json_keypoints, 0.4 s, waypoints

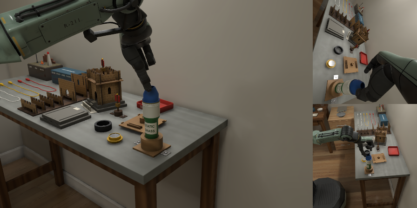R 599 -120 201, 25 -21 -94, 66 75 1, 36, tips 20 18 148, 20 93 150, 8 52 89, -13 49 80. Base. Camera 34 -608 405, 74 58 -34, 62 -79 -1
{"arm": {"points": [568.9, -94.1, 314.2, 580.3, -140.7, 200.7, 617.4, -98.4, 201.0], "thumb": [19.7, 17.5, 148.5], "index": [19.6, 93.5, 149.7], "middle": [8.2, 52.3, 89.2], "ring": [-13.4, 48.7, 79.5]}, "base": [0.0, 0.0, 0.000]}

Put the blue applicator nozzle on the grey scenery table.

{"arm": {"points": [568.9, -109.1, 287.4, 580.6, -157.8, 174.7, 618.4, -115.7, 174.6], "thumb": [19.4, 17.8, 148.8], "index": [19.7, 94.6, 149.7], "middle": [8.2, 52.3, 89.1], "ring": [-13.4, 47.7, 79.9]}, "base": [-0.1, 0.0, 0.000]}
